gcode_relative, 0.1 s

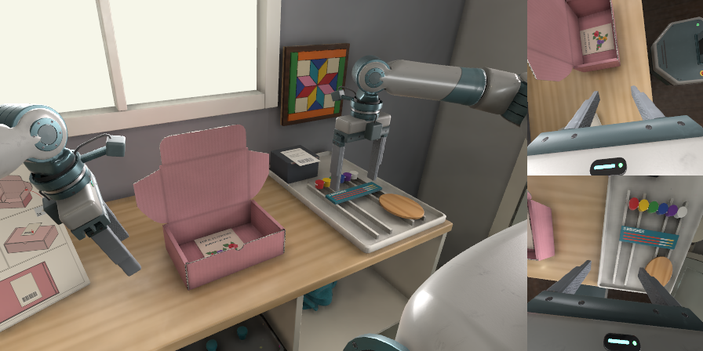R 578 -271 131, 1 0 -100, 1 -100 0, 112. L 549 277 137, 13 -33 -94, -99 -4 -12, 75. Base. Camera 13 301 534, 78 -43 -46, -48 -88 1

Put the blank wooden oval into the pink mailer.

T1 G91 G1 X-4.6 Y-23.2 Z0.4 A0.0 B0.1 C-0.2 S112.0
T2 G91 G1 X-0.1 Y-0.3 Z0.1
